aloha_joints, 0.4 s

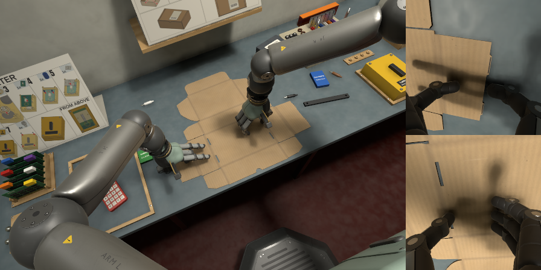R joints 93 5 -125 72 -57 13 71, 581 -42 20, 1 0 -100, 0 100 0, 55, tips 0 -38 145, 23 35 146, 0 35 146, -23 35 146. L joints 80 47 -103 85 -62 3 39, 546 267 4, 0 -19 -98, 0 98 -19, 36, tips 0 28 128, 23 -102 129, 0 -26 131, -23 -102 129. Torso joints 755. Base. Camera 179 243 763, 51 -11 -85, -38 -92 -11
[1.391, 0.812, -1.803, 1.490, -1.084, 0.053, 0.672, 0.29, 0.000, 0.028, 0.128, 0.023, -0.102, 0.129, 0.000, -0.026, 0.131, -0.023, -0.102, 0.129, 1.628, 0.082, -2.190, 1.261, -0.986, 0.221, 1.232, 0.44, 0.000, -0.038, 0.145, 0.023, 0.035, 0.146, 0.000, 0.035, 0.146, -0.023, 0.035, 0.146, 0.755, 0.000, 0.000, 0.000]

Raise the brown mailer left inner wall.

[1.384, 0.788, -1.794, 1.494, -1.086, 0.046, 0.697, 0.29, 0.000, 0.028, 0.130, 0.023, -0.103, 0.130, 0.000, -0.026, 0.130, -0.023, -0.103, 0.130, 1.618, 0.076, -2.196, 1.252, -0.983, 0.218, 1.229, 0.44, 0.000, -0.038, 0.145, 0.023, 0.037, 0.147, 0.000, 0.037, 0.147, -0.023, 0.035, 0.147, 0.754, 0.000, 0.000, 0.000]
